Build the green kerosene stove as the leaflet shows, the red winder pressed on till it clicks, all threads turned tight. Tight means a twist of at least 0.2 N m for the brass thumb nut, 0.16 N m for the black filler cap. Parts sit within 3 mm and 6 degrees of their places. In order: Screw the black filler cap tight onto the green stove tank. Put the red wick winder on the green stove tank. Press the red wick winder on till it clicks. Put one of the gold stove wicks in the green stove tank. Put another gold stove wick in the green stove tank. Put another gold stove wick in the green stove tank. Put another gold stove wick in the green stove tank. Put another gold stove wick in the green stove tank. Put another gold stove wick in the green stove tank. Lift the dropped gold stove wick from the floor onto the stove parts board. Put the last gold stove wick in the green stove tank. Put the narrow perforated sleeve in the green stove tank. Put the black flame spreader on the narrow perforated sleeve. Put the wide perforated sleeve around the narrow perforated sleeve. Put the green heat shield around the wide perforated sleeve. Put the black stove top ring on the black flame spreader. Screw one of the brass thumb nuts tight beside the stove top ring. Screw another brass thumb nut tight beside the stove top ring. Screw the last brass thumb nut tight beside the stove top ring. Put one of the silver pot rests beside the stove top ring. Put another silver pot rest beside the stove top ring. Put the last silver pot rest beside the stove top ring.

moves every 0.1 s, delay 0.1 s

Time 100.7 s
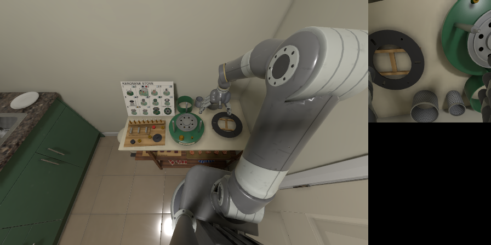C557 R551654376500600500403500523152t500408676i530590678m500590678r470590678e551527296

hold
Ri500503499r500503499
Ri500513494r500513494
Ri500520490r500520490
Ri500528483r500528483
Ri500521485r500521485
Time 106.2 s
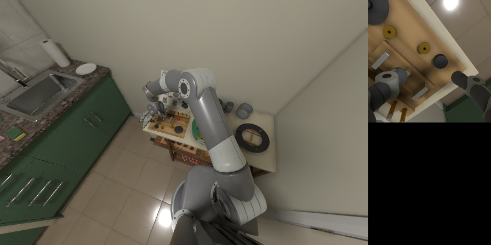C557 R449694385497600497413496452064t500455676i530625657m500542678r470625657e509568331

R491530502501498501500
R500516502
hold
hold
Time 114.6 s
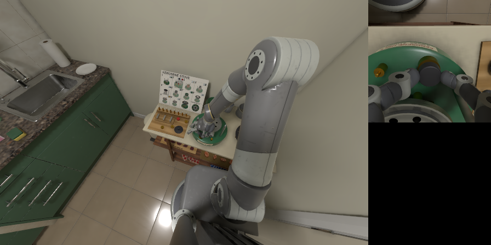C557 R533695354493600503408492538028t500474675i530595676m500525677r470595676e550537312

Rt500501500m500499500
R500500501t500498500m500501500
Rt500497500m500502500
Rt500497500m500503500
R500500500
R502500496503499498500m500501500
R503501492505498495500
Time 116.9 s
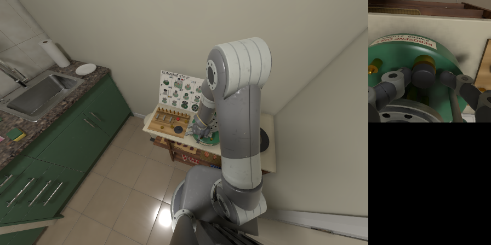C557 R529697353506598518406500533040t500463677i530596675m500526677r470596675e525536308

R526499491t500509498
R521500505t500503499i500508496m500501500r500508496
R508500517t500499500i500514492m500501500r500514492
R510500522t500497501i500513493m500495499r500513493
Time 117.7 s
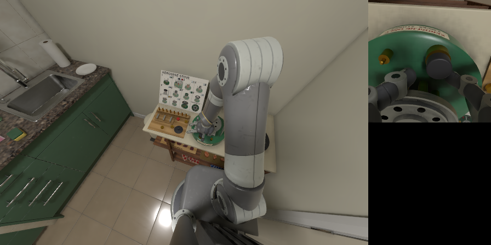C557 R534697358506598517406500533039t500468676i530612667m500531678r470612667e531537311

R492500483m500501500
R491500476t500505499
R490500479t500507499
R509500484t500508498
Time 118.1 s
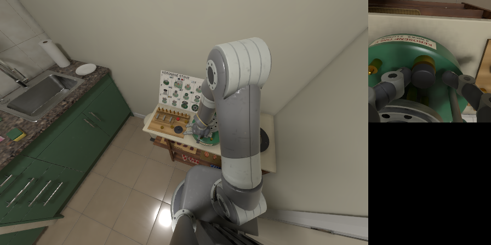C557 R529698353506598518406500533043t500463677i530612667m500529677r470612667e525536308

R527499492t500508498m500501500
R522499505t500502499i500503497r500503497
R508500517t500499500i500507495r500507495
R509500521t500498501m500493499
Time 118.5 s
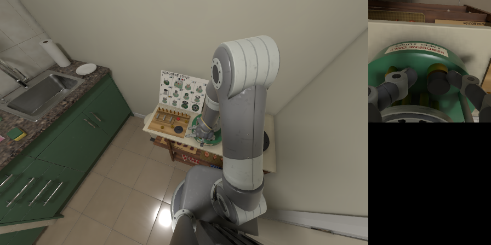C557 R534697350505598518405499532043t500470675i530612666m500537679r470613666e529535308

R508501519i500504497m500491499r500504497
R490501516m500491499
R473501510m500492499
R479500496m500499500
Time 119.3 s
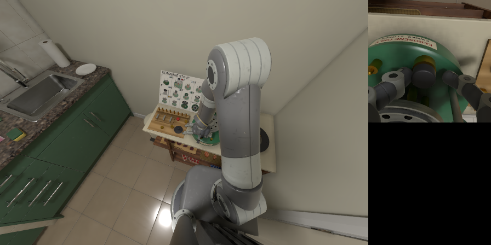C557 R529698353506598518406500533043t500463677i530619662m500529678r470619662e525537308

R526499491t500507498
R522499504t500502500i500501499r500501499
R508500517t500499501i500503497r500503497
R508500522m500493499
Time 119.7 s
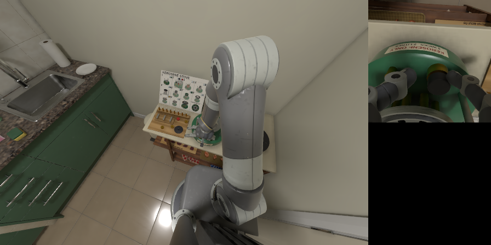C557 R534697350505598518405499532044t500469675i530619662m500537679r470619662e529535308

R508501519m500491499
R490501516m500491499
R473501510m500492499
R479500496m500499500
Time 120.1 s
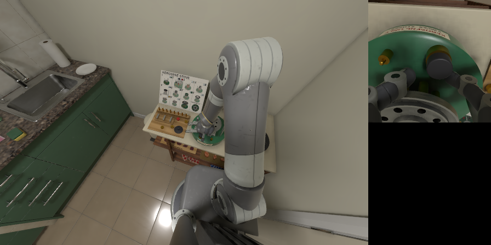C557 R535698358506598517406500533039t500467676i530622659m500530678r470622659e531537311

R493500483m500502500
R491500477t500505499
R490500480m500502500
R508500484t500507498
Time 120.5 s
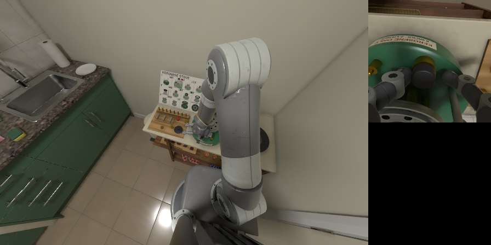C557 R529698353506598518406500533043t500463677i530622659m500529678r470622659e525537309

R526499491
R521499504t500502499i500501500r500501500
R508500517t500499500i500502499r500502499
R509500522m500493499
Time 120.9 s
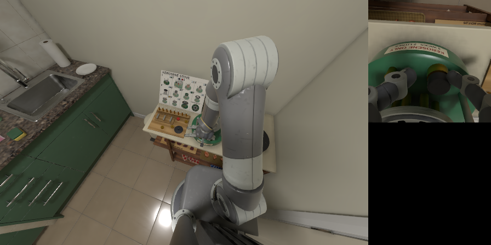C557 R534698350505598518405499532044t500469675i530623658m500537679r470623658e529536308

R508501519m500491499
R489501516m500491498
R473501510m500492498
R479501496m500499500
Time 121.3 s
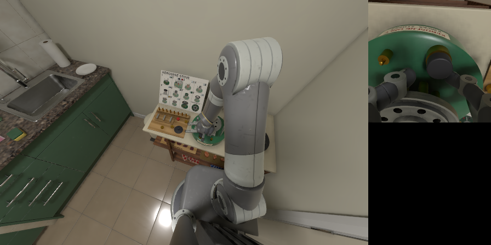C557 R534698358506598517406500533039t500467675i530624658m500530678r470624658e531538312

R492500483t500500501m500502501
R491500477t500504500m500503501
R490500479t500506499
R508500484t500507499
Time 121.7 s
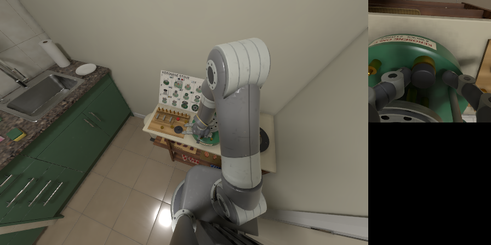C557 R528698352506598518406500533044t500463677i530624658m500530678r470624658e524537308

R526499491t500507499
R522499504t500502500
R508500517t500499500
R508500522m500493499
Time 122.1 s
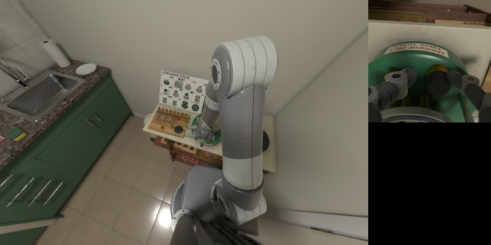C557 R535698350505598518405499532045t500469676i530624658m500537679r470624658e529536308

R508501519m500491498
R490501516m500491498
R473501510m500492498
R478501497m500499500
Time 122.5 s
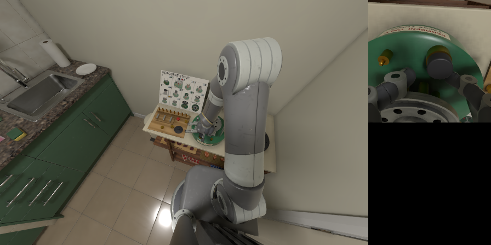C557 R535698358506598517406500533040t500467676i530624658m500530678r470624658e531538312

R492500484m500502501
R491500476t500504499
R488500482501495501500t500505499
R501500497504481501500t500506499m500501500
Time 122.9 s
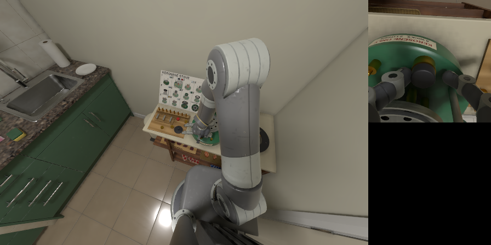C557 R529699353506598518406500533043t500463677i530624658m500529678r470624658e525537309

R516499507506471502500t500508499
R514499508504480502500
Rt500505499
R499500500t500500499i500501499r500501499
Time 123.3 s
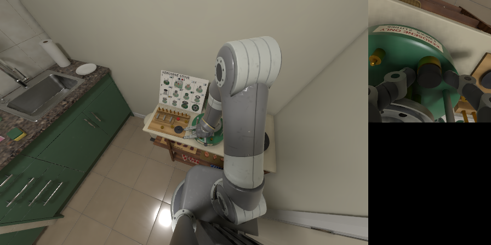C557 R532698354498597524400497504038t500468676i530624658m500530678r470624658e531536310

Rt500498500
R503499497500504500500
R506499487497518499500
R506499482494528498500
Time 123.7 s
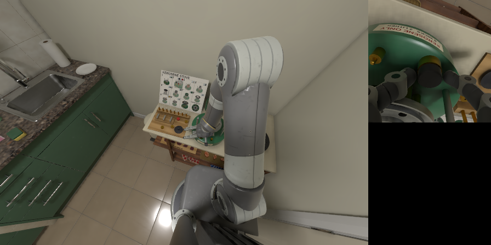C557 R533698353498597524400497506039t500468676i530625657m500530678r470625657e531536309

R504499497496520498500
R503499514
R508500520m500495499
R510500520m500493498
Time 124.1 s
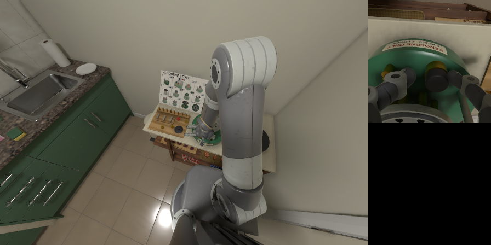C557 R535698352506598518405500533044t500468676i530625657m500535679r470625657e529536309

R492501518
R474502513500500500500m500492498
R478501497m500498500
R492500483m500501501
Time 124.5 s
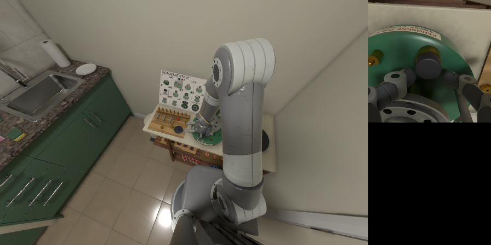C557 R530698359507598518406500533041t500464676i530625657m500528677r470625657e528538311

R491500476m500502501
R489500479t500507499
R507499484t500508498m500501500
R526498491t500508498
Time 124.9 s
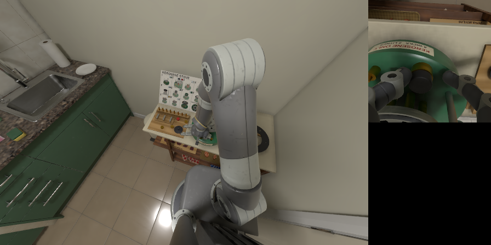C557 R528698350506598518405500533042t500464676i530625657m500530678r470625657e524536307

R523499504t500503499
R509500516t500499500
R508501521t500498501
R509501519m500493499
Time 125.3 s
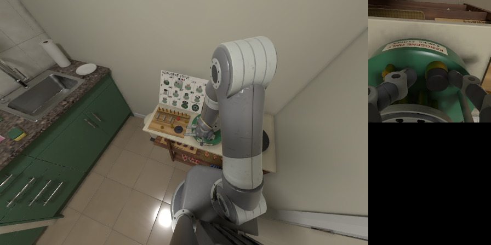C557 R535698352506598518405500532044t500469675i530625657m500536679r470625657e529536309

R492501516m500493499
R474501512m500493499
R478501497m500498500
R492500483m500501500
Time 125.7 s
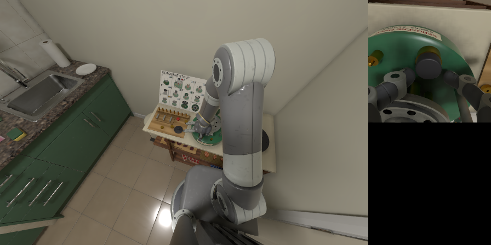C557 R531699359506598518406500533039t500467676i530625657m500529678r470625657e529538312

R491500476t500505499
R487500481501498501500t500507498
R500499496504491501500t500508498m500501500
R516499508506484502500t500510498
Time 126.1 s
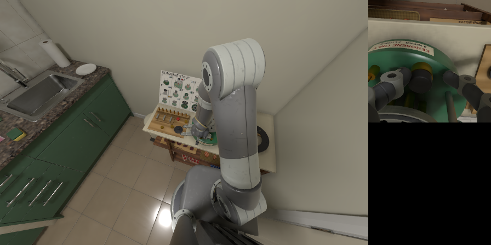C557 R528699352506598519405500532045t500461677i530625657m500530678r470625657e523537308

R515499508504480502500t500510498
R506499503501482501500
R501499500500490500500t500502500
Rt500500501
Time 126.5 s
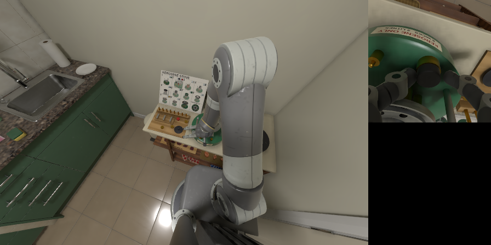C557 R532698353498597524400497506037t500470675i530625657m500530678r470625657e530536309

R500500500500499500500
hold
Rm500495500
R501500500500498500500
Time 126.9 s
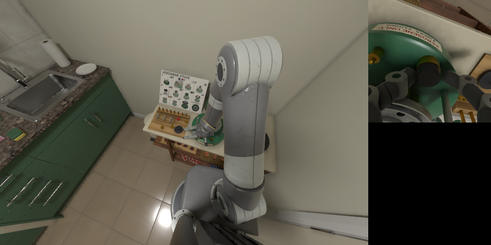C557 R532698354498597524400497503038t500469676i530625657m500530678r470625657e532536309

R501500500500497500500t500500499
R501500500500500500500m500495500
R500500500500503500500m500495500
Rt500506499i500499501m500491498r500499501
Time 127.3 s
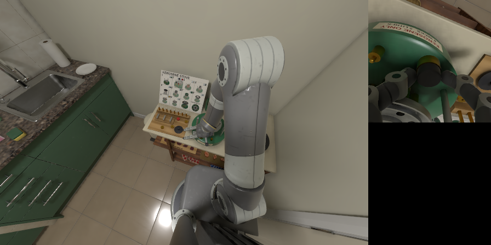C557 R532698354497597524400497501034t500469676i530625657m500526678r470625657e532536310

Rt500517495i500494505m500477490r500494505
Rt500526491i500493506m500464482r500493506
Rt500527489i500493506m500462480r500493506
Rt500527489i500492506m500461480r500492506
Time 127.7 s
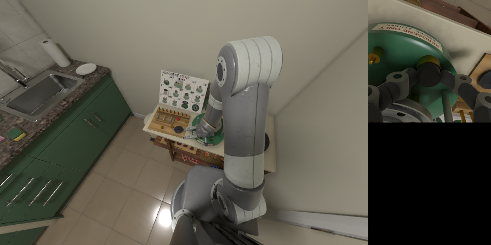C557 R532698354498597524400497503028t500472675i530620661m500523677r470620661e532536310

R500500499500503500500t500526490i500492506r500492506
R500499499500514500500i500492506r500492506
R499499500500525500500i500492505r500492505
R499499500501530500500i500492505r500492505
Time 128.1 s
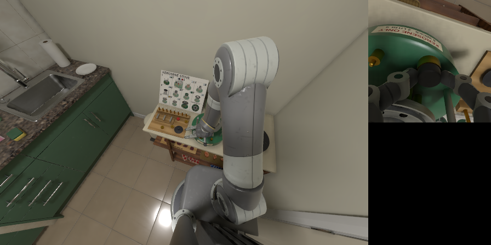C557 R532698354500597524401497512027t500472675i530612668m500523677r470612668e529536309

R499499500501528500500
R499499500500517500500i500494503r500494503
hold
R500499500
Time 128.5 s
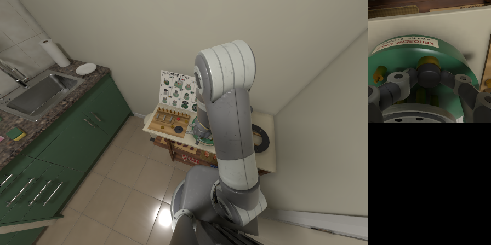C557 R532698354509597523412497547027t500472675i530603673m500523677r470603673e520538307

Ri500496502r500496502
hold
Ri500496502r500496502
R500499500500506500500
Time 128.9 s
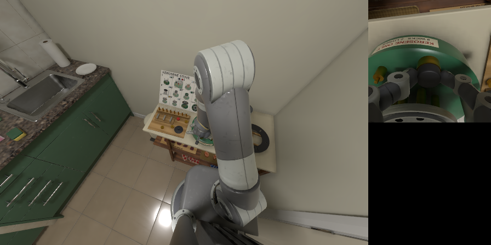C557 R532699354509597523412497547027t500472675i530598675m500523677r470598675e520538307

R499499500500513500500
R499499500500513500500
hold
hold
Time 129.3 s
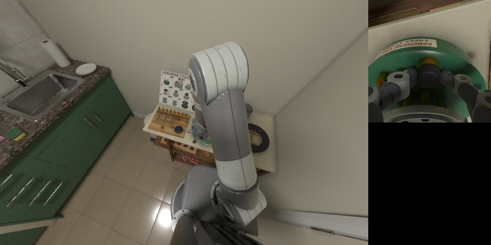C557 R532699354512597521419497559027t500472675i530596676m500522677r470596676e517538307

hold
Rt500525490i500499500m500464483r500499500
R501497501t500512496m500482493
Rt500499500i500501500m500499500r500501500
Rt500498500i500501500m500501500r500501500
R501497500t500498500m500502500
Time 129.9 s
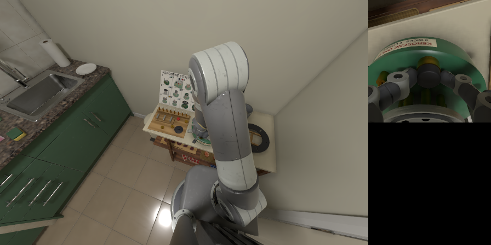C557 R532698354512597521419497559031t500470675i530596676m500524678r470596676e517538307

R500498500500501500500t500497500m500503500
R500498499t500491500i500509495m500510500r500509495
R500488499t500489500i500516491m500513500r500516491
R500475500t500492500i500517490r500517490
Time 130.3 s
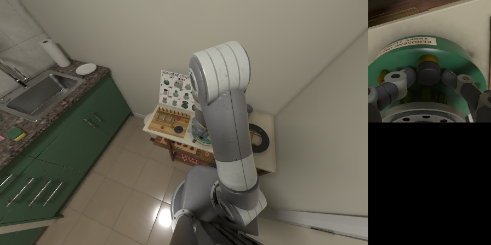C557 R532697354512597521420496560038t500467676i530598675m500529678r470598675e517538306

R500458500i500515489r500515489
R500446500i500512491m500502500r500512491
R499440501i500510492r500510492
R496441505499500500500
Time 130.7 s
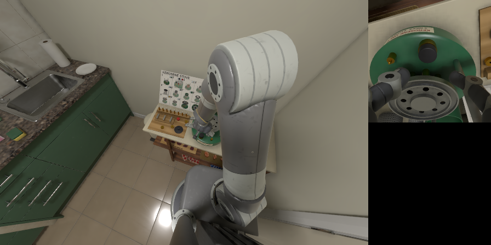C557 R532680354512597522420496560056t500459676i530618663m500539678r470618663e526527291

R487450515498500501500i500503497r500503497
R478462525497499502500
R469478536495499502500i500502498
R463491544494498503500i500504497r500504497
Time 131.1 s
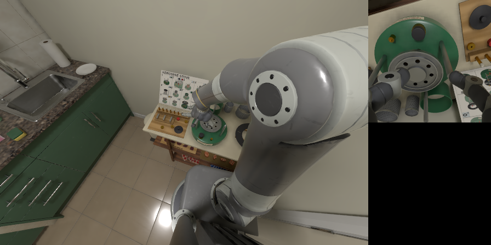C557 R525657362509598519419496559057t500459676i530622660m500539678r470622660e533522281

R460500547495498504500
R460503547495498504500i500502498r500502498
R460504546495498504500
R460506547496498505500
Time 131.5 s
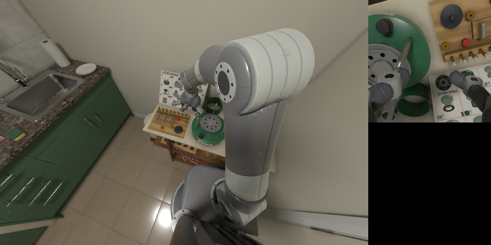C557 R510656379505599511418497557057t500459676i530625657m500539678r470625657e526529295

R462514545496498505500
R466524541497498504500
R473539531498499503500e483538538
R482551522499499503500e485538533
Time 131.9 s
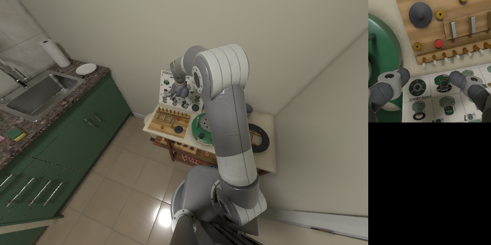C557 R493662399499600504416497555057t500459676i530625657m500539678r470625657e519543314

R491558511500499502500
R498561504
R501561500
R501558500
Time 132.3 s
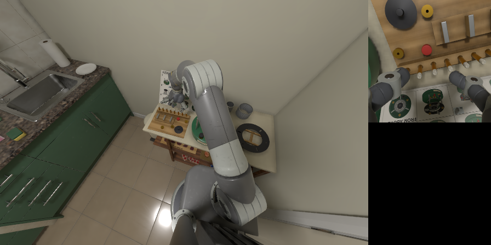C557 R487687405497600501416496554057t500459676i530625657m500539678r470625657e513560327

R501546500
R501532499
R501515499
hold
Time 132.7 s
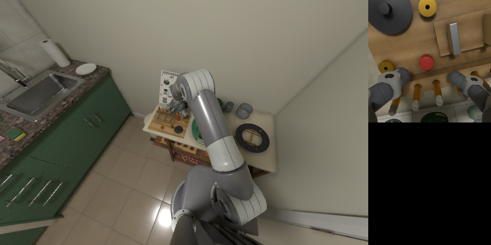C557 R487707405497600502416496554057t500459676i530625657m500539678r470624657e512571334

hold
R501500499
R501501500t500504500m500496500
R501507500
